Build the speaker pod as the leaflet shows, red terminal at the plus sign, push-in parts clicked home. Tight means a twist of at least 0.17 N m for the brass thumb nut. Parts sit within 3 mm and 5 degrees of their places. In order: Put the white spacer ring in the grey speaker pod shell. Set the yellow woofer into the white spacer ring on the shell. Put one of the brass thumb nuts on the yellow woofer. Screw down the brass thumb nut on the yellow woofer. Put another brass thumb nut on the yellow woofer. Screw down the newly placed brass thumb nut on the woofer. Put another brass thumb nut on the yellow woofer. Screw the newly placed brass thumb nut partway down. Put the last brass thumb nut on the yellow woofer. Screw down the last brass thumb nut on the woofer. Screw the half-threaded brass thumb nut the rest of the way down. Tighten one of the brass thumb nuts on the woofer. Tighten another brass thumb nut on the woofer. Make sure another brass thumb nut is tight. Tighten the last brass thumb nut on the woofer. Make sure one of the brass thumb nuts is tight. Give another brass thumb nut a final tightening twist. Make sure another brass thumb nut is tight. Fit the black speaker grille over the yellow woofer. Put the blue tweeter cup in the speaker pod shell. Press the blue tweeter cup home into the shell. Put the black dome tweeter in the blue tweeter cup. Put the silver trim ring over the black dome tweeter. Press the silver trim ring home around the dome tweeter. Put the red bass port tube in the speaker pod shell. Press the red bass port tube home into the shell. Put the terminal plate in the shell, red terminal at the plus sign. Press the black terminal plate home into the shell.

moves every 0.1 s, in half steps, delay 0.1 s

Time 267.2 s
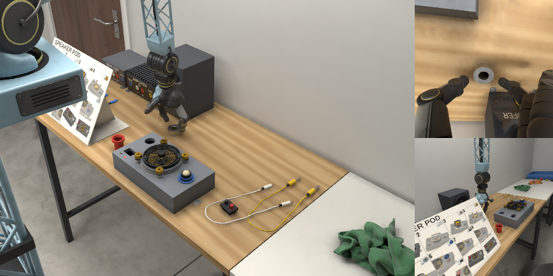C536 R467737611510598515429496570064t500455676i530622660m500542678r470624657e451555581

R499524502
R499534502
R502530501t500502500i500503497m500498500
R500520500t500505500m500495500
R500508500t500509500m500491500
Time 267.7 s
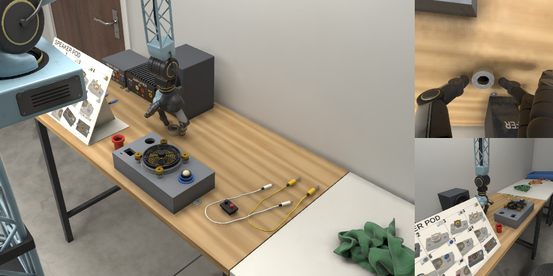C536 R467743611509598515429496570063t500455676i530621660m500542678r470624657e451561582

Rt500511500m500490500
Rt500503499i500503497m500495499r500499501
Rt500508498i500500499m500488497r500494505
Rt500512497i500497503m500481494r500493506
Rt500514497i500494505m500480495r500492506
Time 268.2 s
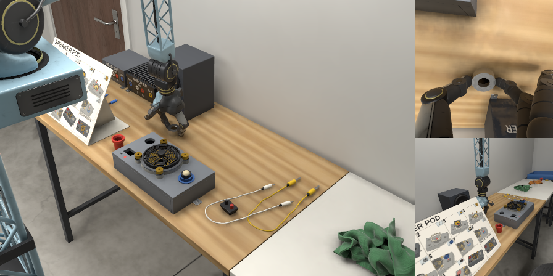C536 R467744611510598515429496570046t500463675i530618662m500532677r470621660e451561582

Rt500514497i500494505r500492506
Ri500493505m500481495r500492506
Ri500494504r500492505
Ri500496503r500492505
R500492500i500495503r500492505
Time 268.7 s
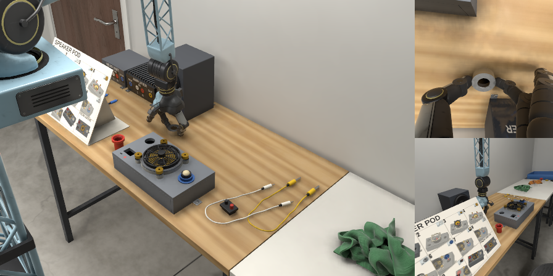C536 R467744611510598515429496570044t500465675i530609669m500532677r470609669e451561582

R501478498r500492505
R504458484i500499501r500492505
R507440459i500497501r500493503
R512434432
R514438413i500498501
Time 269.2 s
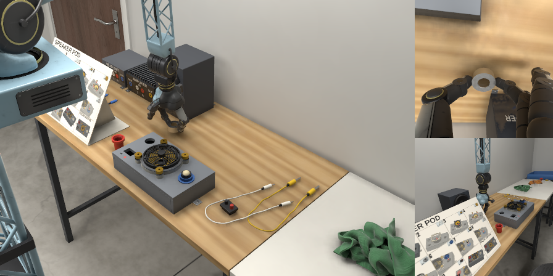C536 R468735606510598515429496570044t500465675i530604672m500532677r470597675e454550577

R515446403500502500500i500496502r500498501e549440442
R516452401499506502500i500495503e550446440
R516456396499514502500i500496502e548452439
R518460397498526504500e545456442
R516466396496538504500e542462443
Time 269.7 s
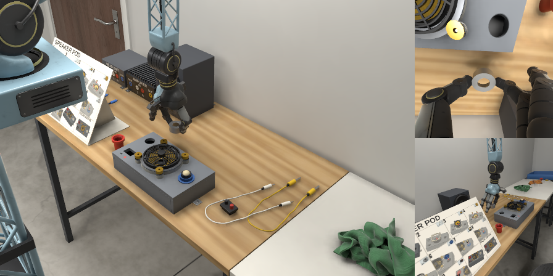C536 R472722582510598515433496574044t500465675i530599675m500532677r470595676e466537563

R516468396496548504500i500498500
R514472395496556504500
R517472394496564503500i500497501
R517476394496572503500
R518480393496578503500
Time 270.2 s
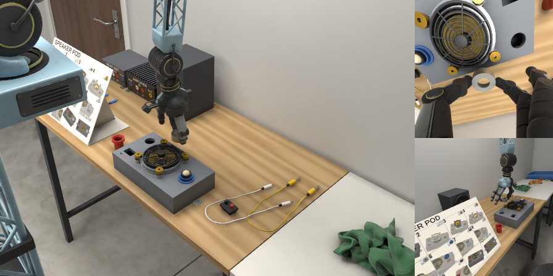C536 R476714556512599507474496597044t500465675i530596675m500532677r470595676e476529548

R519486395496582500500
R518492397496584498500
R515502403497584496500e547508437
R515512407498582495500e555520431
R513522426498568495500e547530445
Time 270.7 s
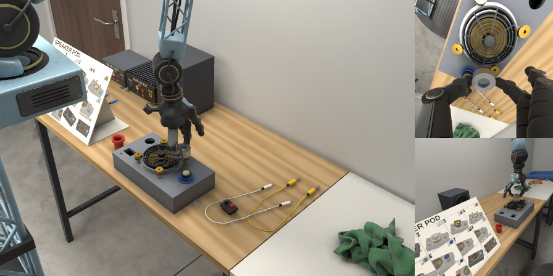C536 R481712530514599496544497590044t500465675i530595676m500532677r470595676e488529531

R507528454498544495500
R501524480499520497500
hold
hold
R500500500
